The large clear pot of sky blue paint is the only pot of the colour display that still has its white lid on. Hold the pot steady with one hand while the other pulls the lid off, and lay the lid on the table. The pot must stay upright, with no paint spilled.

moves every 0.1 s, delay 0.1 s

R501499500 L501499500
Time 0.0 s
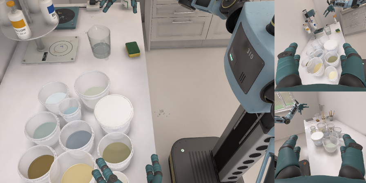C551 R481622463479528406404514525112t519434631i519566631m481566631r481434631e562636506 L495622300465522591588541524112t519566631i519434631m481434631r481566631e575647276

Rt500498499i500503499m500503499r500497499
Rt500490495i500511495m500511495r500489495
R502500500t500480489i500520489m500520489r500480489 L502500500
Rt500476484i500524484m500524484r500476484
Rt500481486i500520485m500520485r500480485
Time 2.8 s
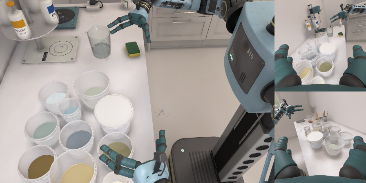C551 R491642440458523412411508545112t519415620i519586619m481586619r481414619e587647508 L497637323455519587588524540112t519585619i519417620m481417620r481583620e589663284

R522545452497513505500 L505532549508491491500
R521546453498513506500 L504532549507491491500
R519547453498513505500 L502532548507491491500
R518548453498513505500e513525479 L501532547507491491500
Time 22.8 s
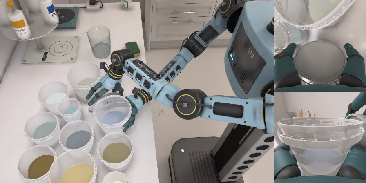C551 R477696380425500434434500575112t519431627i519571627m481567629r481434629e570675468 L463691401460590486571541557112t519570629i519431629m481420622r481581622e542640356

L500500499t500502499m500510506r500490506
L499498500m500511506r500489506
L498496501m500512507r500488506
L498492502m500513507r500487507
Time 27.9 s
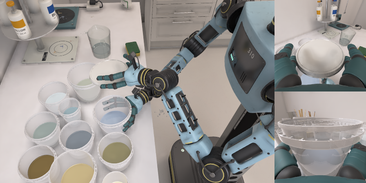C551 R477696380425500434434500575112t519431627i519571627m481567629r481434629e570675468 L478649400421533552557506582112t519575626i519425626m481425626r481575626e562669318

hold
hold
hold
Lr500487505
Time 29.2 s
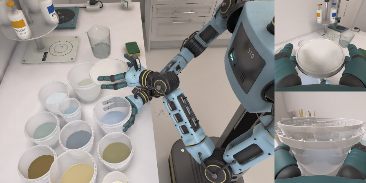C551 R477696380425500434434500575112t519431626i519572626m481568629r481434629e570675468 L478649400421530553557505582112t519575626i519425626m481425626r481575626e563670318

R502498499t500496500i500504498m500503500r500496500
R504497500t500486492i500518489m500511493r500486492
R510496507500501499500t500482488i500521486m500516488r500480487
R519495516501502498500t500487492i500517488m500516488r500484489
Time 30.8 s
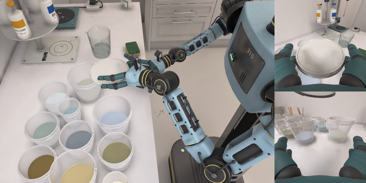C551 R501686430416513448448501585112t518415619i519585619m481585619r481415619e611660496 L479649401421530553557505582112t519575626i519425626m481425626r481575626e563670319

R496486571502507497500 L514499524501502500500
R493486570502507497500 L517499528501503500500r500489505
R489486569502506497500e491448522 L519502534501503500500
R487486568502506497500e499463512 L522506539501504500500
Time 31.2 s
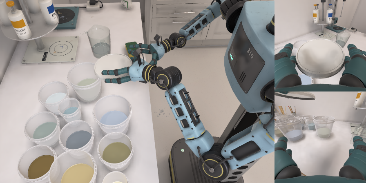C551 R500683453413518454454501589112t518415619i519585619m481585619r481415619e608638511 L482649408422530555559504581112t519575626i519425626m481425626r481575626e564671324

R484486568502507497500e506480504 L522512541502504500500
R483487568502507497500e509492500 L522518540502504501500
R485489561502507498500e508500498 L519526536502504501500
R488491549502506498500e504503498 L516533532501504501500m500511505
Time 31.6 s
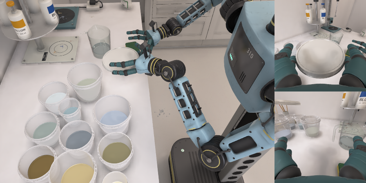C551 R495679474411522460459501591112t518415619i519585619m481585619r481415619e608628514 L489652421424529558562503579112t519575626i519425626m481425626r481575626e566673331

R492494531 L512540526501505500500
L509545520501505500500e512506503
L507548515502505500500e511506499
L505550510502504500500e511505498
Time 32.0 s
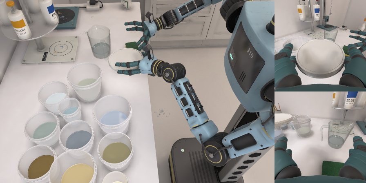C551 R492677487410524464463500593112t518415619i519585619m481585619r481415619e609628514 L492664431427528562565503576112t519575626i519425626m481425626r481575626e570675335

L503550507501504500500
L502551505501504500500
L501552503501504500500
L500551501501504500500
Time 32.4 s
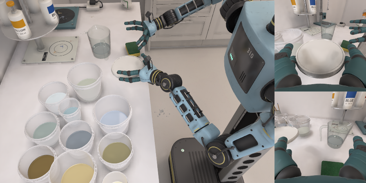C551 R491677488410524465464500593112t518415619i519585619m481585619r481415619e609628514 L493680435430527566569502573112t519575626i519425626m481425626r481575626e574677335

L500546500501504500500
L500539499501503500500
L501531499501503500500
L501524499
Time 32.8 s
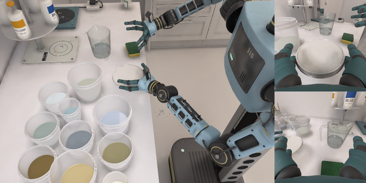C551 R491677488410524465464500593112t518415619i519585619m481585619r481415619e609628514 L493696435433526569572501570112t519575626i519425626m481425626r481575626e576678336

L501520499
L501517499
L501515499
L501512499
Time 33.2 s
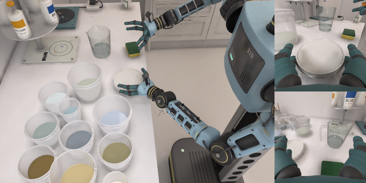C551 R491677488410524465464500593112t518415619i519585619m481585619r481415619e609628514 L493703435434526570573501568112t519575626i519425626m481425626r481575626e577678337

L501510499
L501507499
L501504499
L501502499
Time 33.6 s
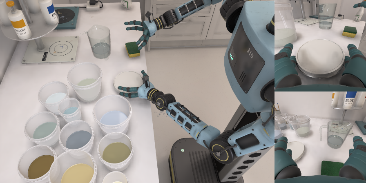C551 R491677488410524465464500593112t518415619i519585619m481585619r481415619e609628514 L493707435434526570573501568112t519575626i519425626m481425626r481575626e578678338

Lr500489504
hold
hold
hold
Lr500490505
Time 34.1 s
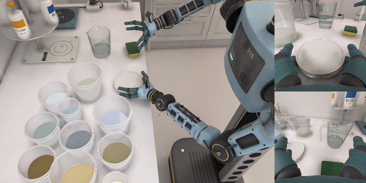C551 R491677488410524465464500593112t518415619i519585619m481585619r481415619e609628514 L493708435434526570573501568112t519575626i519425626m481425626r481575626e578678339

L502498499
hold
hold
hold
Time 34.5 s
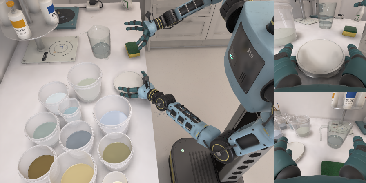C551 R491677488410524465464500593112t518415619i519585619m481585619r481415619e609628514 L493707435434526570573501568112t519575626i519425626m481425626r481575626e578678339

hold
Rt500498499i500502499m500502499r500498499 Lt500512492i500487492m500496498r500504498
R501498498 Lt500514491i500486491m500492495r500508495
Lm500490494r500510494
Lt500505497m500490494r500510494
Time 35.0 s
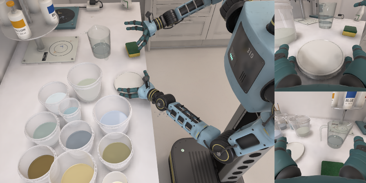C551 R491677487410524465464500593112t518413618i519587618m481587618r481413618e609628514 L493707435434526570573501568112t519586619i519415620m481421624r481580623e578678339

R501499499 Lm500492495r500507495
hold
L501499499r500502498
hold
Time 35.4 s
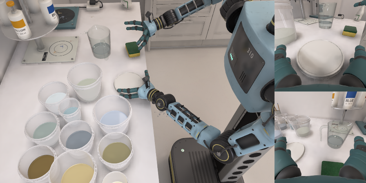C551 R491677487410524465464500593112t518413618i519587618m481587618r481413618e609628514 L493707435434526570573501568112t519589617i519413618m481412618r481588618e578678339

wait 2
L502493498
L503483496499499499500e495500490
L505467493
L508451489498498498500
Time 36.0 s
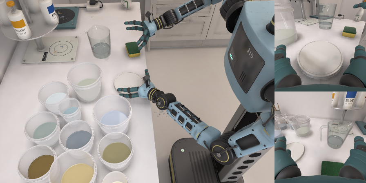C551 R491677487410524465464500593112t518413618i519587618m481587618r481413618e609628514 L494705435434527570573501569112t519589617i519413618m481412618r481588617e578678337

L512440484497498497500
L515436478496498496500e486494470
R503500494 L516436473496498496500m500500499e486493469
R504501485500500501500 L515437467496498496500
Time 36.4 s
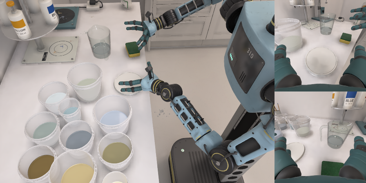C551 R491677487410524465464500593112t518413618i519587618m481587618r481413618e609628514 L497687429433531567571501571112t519589617i519413618m481411618r481588617e575678329

R506503472499499502500 L514441460497498496500
R506504458499499503500e506524491 L512445454497498496500
R504507449499498504500e504532488 L508451448496498496500
R500509443498498504500e500541483 L504456443496498496500
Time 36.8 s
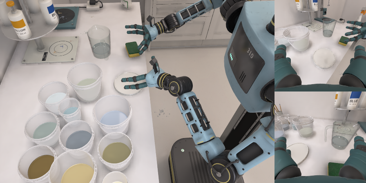C551 R493678479409522464463500593112t518413618i519587618m481587618r481413618e611633512 L501668417433537564569500572112t519589617i519413618m481413618r481588617e572675319

R493511442498498504500 L500464443496498497500
R486513442498497503500 L498471447497498497500
R478514444498497503500 L496479455497499498500e496483466
R471516448498497503500 L495485464498499498500
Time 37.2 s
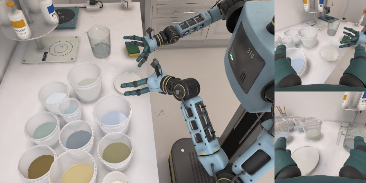C551 R490682461409517462462500592112t518413618i519587618m481587618r481413618e611648505 L501657399433542561567500574112t519589617i519413618m481413618r481588617e570670307

R465516453499497504500 L496491474
R460517458499497504500 L498494485
R459517464499497503500
R461516471499498503500
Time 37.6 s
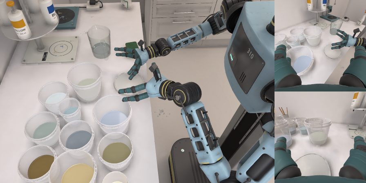C551 R479687446409512460459500591112t518413618i519587618m481587618r481413618e601663496 L500655392433544560567500574112t519589617i519413618m481413618r481588617e569666299

R467513479499498502500
R474510485
R482507491500499501500
hold
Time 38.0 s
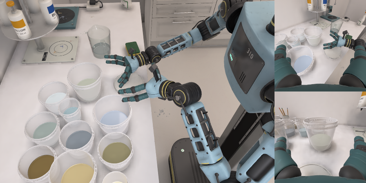C551 R468691439410510458457500590112t518413618i519587618m481587618r481413618e588668490 L500654391433544560567500574112t519589617i519413618m481413618r481588617e569666299

hold
hold
hold
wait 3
R500499501
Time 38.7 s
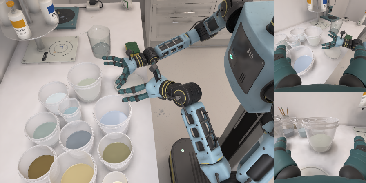C551 R466692438410509457457500590112t518413618i519587618m481587618r481413618e585668489 L500654391433544560567500574112t519589617i519413618m481413618r481588617e569666299

hold
hold
hold
hold
R488503493499500501500
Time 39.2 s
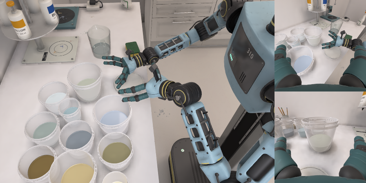C551 R466692439410509457457500590112t518413618i519587618m481587618r481413618e585668489 L500654391433544560567500574112t519589617i519413618m481413618r481588617e569666299

R475506487499500502500
R464508482498500503500e458501483
R459508481498500504500e453498481 L500500499
R458506481499500504500e451495478
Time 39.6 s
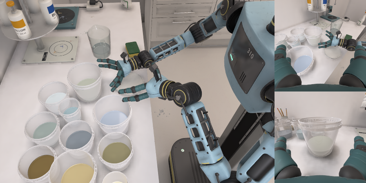C551 R458694435410506457457500590112t518413618i519587618m481587618r481413618e578669486 L500654391433544560567500574112t519589617i519413618m481413618r481588617e569666299

R459505481499500504500e453494475
R464502483499500503500e459493476
R472501486e467494479
R483499491e479495486
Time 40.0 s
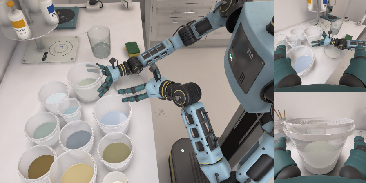C551 R445696429410502457457500590112t518413618i519587618m481587618r481413618e563667479 L500654391433544560567500574112t519589617i519413618m481413618r481588617e569666299

R492499495e489497492
hold
hold
hold
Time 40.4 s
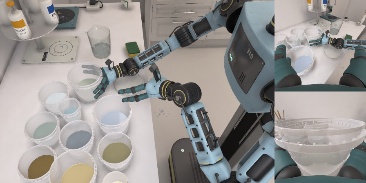C551 R442696427410501457457500590112t518413618i519587618m481587618r481413618e559666476 L500654391433544560567500574112t519589617i519413618m481413618r481588617e569666299

R501499500500500501500
hold
hold
hold
hold
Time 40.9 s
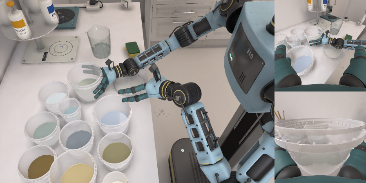C551 R442696427410501457457500590112t518413618i519587618m481587618r481413618e558666476 L500654391433544560567500574112t519589617i519413618m481413618r481588617e569666299

Rt500512508i500488507m500488508r500512508
hold
Ri500489507m500489507r500511507
Rt500494495i500497501m500492504r500508504
Ri500498501m500485506r500515506
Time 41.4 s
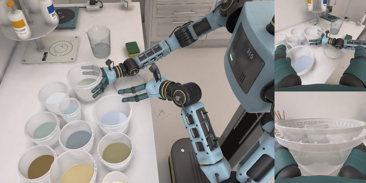C551 R442696427410501457457500590112t518421624i519580623m481577625r481423625e559666476 L500654391433544560567500574112t519589617i519413618m481413618r481588617e569666299

Rt500506503i500496502m500497501r500503501
Rt500515509i500488506m500489505r500512505
Rt500521511i500478509m500479507r500522508
Rt500520508i500471510m500471508r500529509
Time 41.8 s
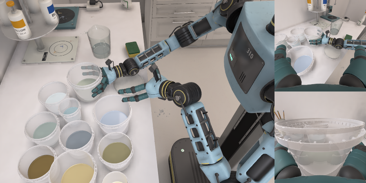C551 R442696427410501457457500590112t518422624i519578624m481573627r481426626e559666476 L500654391433544560567500574112t519589617i519413618m481413618r481588617e569666299

Rm500471508
hold
Ri500474509m500474508
Rm500474507
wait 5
Rt500514505m500474507
hold
R502499499
R504498497
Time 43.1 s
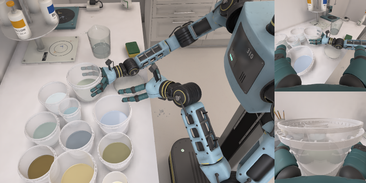C551 R442696427410501457457500590112t518427626i519574626m481570628r481430628e559666476 L500654391433544560567500574112t519589617i519413618m481413618r481588617e569666299

R506498494
R509498491
R512498488
R513498486
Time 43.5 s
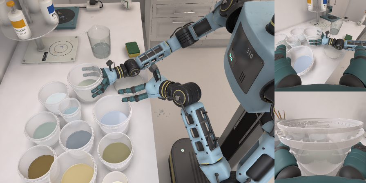C551 R443696426410501457457500590112t518427626i519574626m481570628r481430628e560667475 L499654391433544560567500574112t519589617i519413618m481413618r481588617e569666299

R515498485500500500500
R515498485
R515498485t500513505i500474508m500473507
R514498485
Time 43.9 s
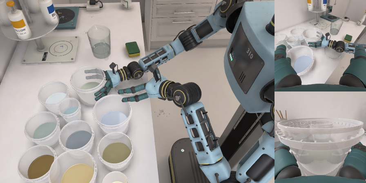C551 R448696421410501457457500590112t518427626i519574626m481570628r481430628e564670474 L499654391433544560567500574112t519589617i519413618m481413618r481588617e569666299

R512498487
R510498490
R507499493
Re500500500
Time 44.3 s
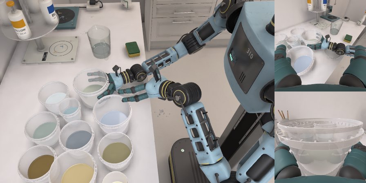C551 R451696417410501457457500590112t518426626i519574626m481570628r481430628e568673471 L499654391433544560567500574112t519589617i519413618m481413618r481588617e569666299

hold
R502499499
hold
Rt501512505m500472507
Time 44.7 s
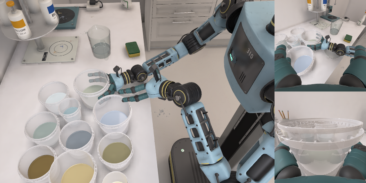C551 R452696417410501457457500590112t518426626i519574626m481570628r481430628e568673471 L500654391433544560567500574112t519589617i519413618m481413618r481588617e569666299

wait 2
Rt500506503i500487505m500486505r500512504
Rt499500500i500501500m500501500r500501500
Rt500498499i500503499m500503499r500498499
Rt500497498i500504497m500504497r500497498
Rt500493496i500507496m500509494r500490494
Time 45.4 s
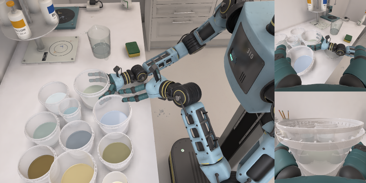C551 R452696417410501457457500590112t518423624i519578624m481573627r481427627e568673471 L500654391433544560567500574112t519589617i519413618m481413618r481588617e569666299

Rt500492495i500508495m500511493r500488493
Rt500493495i500508495
Rt500498499i500502499m500505497r500496497
Rt500501500
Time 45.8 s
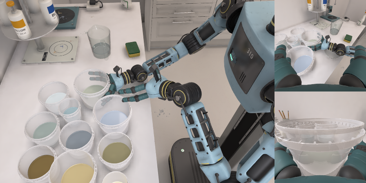C551 R452696417410501457457500590112t518415619i519585619m481583620r481416620e568673471 L500654391433544560567500574112t519589617i519413618m481413618r481588617e569666299

hold
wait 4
R506499502500501499500
R514499505501501498500
R527497511502502495500
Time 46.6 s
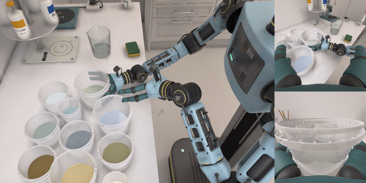C551 R452696417410501457457500590112t518418621i519584620m481584620r481416620e569674471 L500654391433544560567500574112t519589617i519413618m481413618r481588617e569666299

R539495517503502493500
R549491522503503491500
R553488525504503491500
R553484528504504491500
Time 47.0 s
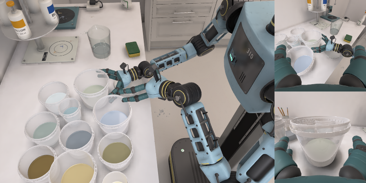C551 R462695421409509459459501591112t518418621i519584620m481584620r481416620e583677472 L500654391433544560567500574112t519589617i519413618m481413618r481588617e569666299

R550479530504504490500
R546473532504504490500
R540467533504504490500
R534461533505504490500
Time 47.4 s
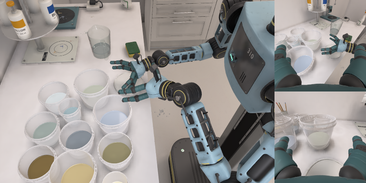C551 R478689431409521463463501593112t518418621i519584620m481584620r481416620e602678470 L500654391433544560567500574112t519589617i519413618m481413618r481588617e569666299

R526455533504504490500
R518456530504504491500
R511461526503504492500
R506471518e492501505
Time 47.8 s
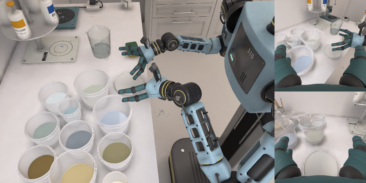C551 R488677441411532468466500594112t518418621i519584620m481584620r481416620e610676471 L500654391433544560567500574112t519589617i519413618m481413618r481588617e569666299

R503483510501502497500e494501502
R502492504e497501500
Re498500499
hold
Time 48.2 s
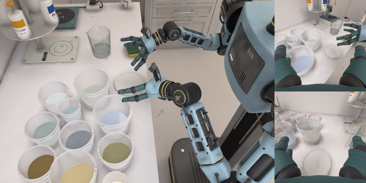C551 R489670446412537471469500595112t518418621i519584620m481584620r481416620e608676473 L499654391433544560567500574112t519589617i519413618m481413618r481588617e569666299

hold
hold
hold
hold
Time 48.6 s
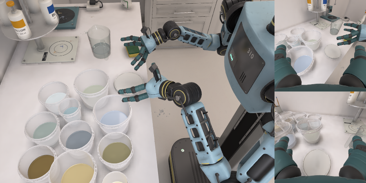C551 R489670446412537471469500595112t518418621i519584620m481584620r481416620e608676472 L500654391433544560567500574112t519589617i519413618m481413618r481588617e569666299

hold
hold
hold
hold
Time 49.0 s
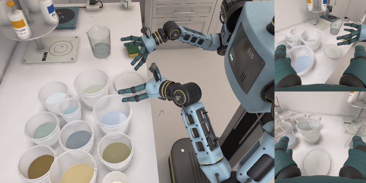C551 R489670446412537471469500595112t518418621i519584620m481584620r481416620e608676472 L500654391433544560567500574112t519589617i519413618m481413618r481588617e569666299

done
